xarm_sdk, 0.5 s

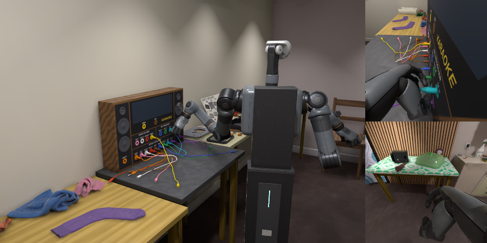R 309 -497 136, 48 -24 -84, -61 -78 -13, 10, tips 17 28 107, 26 65 109, 6 44 75, -13 40 67. L 440 608 125, 32 51 -80, 94 -13 30, 10, tips 17 -28 108, 26 -65 109, 6 -44 76, -13 -41 67. Base. Camera -1494 158 702, 95 19 -25, 19 -98 -1
right.set_servo_cartesian([309.0, -497.3, 136.4, -171.0, -31.6, -43.0])
right.set_gripper_position(91)
right.move_thumb(16.9, 27.6, 107.4)
right.move_index(25.6, 65.0, 108.9)
right.move_middle(5.6, 43.7, 75.1)
right.move_ring(-13.1, 40.3, 67.0)
left.set_servo_cartesian([439.7, 608.4, 125.4, 159.2, -31.6, 93.4])
left.set_gripper_position(89)
left.move_thumb(17.5, -28.1, 107.6)
left.move_index(25.6, -64.8, 108.7)
left.move_middle(5.6, -44.4, 75.8)
left.move_ring(-13.1, -40.6, 66.7)
base.move(0.0, 0.0, 0.0)

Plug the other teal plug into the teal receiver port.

right.set_servo_cartesian([309.0, -497.4, 136.3, -171.1, -31.6, -43.0])
right.set_gripper_position(90)
right.move_thumb(17.6, 27.3, 107.6)
right.move_index(25.9, 65.2, 108.9)
right.move_middle(5.6, 44.3, 75.3)
right.move_ring(-13.1, 40.0, 67.7)
left.set_servo_cartesian([443.1, 609.9, 127.2, 159.4, -31.6, 92.1])
left.set_gripper_position(72)
left.move_thumb(17.5, -29.1, 107.6)
left.move_index(25.6, -62.8, 108.7)
left.move_middle(5.6, -43.6, 74.3)
left.move_ring(-13.3, -40.1, 66.0)
